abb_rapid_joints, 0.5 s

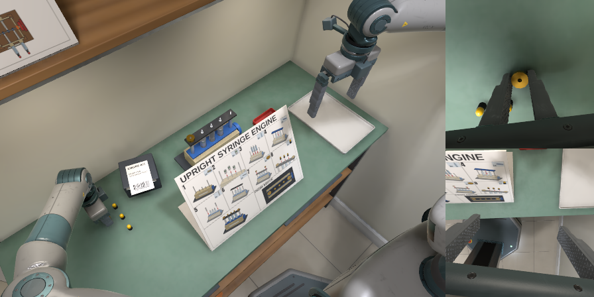R joints 121 44 -92 116 -61 97 -107, 481 -201 366, 0 0 -100, 0 -100 0, 128. L joints 95 54 -118 78 -81 67 -58, 650 490 16, 0 0 -100, 98 18 0, 26. Torso joints 680. Base. Camera 138 333 977, 49 -27 -83, -49 -87 0
T_ROB_R: MoveAbsJ [121.5,43.6,-92.5,115.5,-61.1,97.4,-106.7], vmax, fine, tool0;
T_ROB_R: g_MoveTo 128.0;
T_ROB_L: MoveAbsJ [95.1,54.3,-118.5,77.7,-81.4,66.8,-58.5], vmax, fine, tool0;
T_ROB_L: g_MoveTo 26.5;
Set_torso [679.8];
Set_base [0.0,0.0,0.0];

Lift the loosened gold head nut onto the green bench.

T_ROB_L: MoveAbsJ [95.0,54.2,-118.5,77.8,-81.5,66.6,-58.4], vmax, fine, tool0;
T_ROB_L: g_MoveTo 44.4;
Set_base [0.1,-0.2,0.0];
